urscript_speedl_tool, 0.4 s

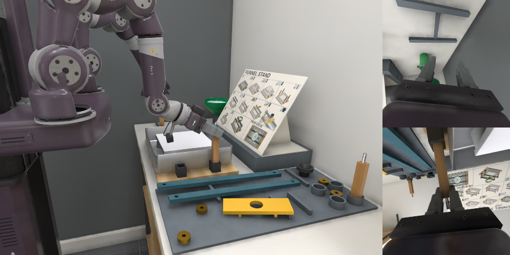R 84 253 767, 84 49 24, -28 0 96, 19. L -126 261 1309, 34 82 47, -40 -33 85, 50. Base. Camera 406, 0 30 96, 100 1 0

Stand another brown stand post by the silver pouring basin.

speedl(in_tool([0.052, -0.001, 0.030, 0.00, 0.00, 0.00]), a=5) # right
rq_move(230) # right
speedl(in_tool([0.000, 0.000, 0.000, 0.00, 0.00, 0.00]), a=5) # left
rq_move(119) # left
set_base([0.000, 0.000, 0.000])
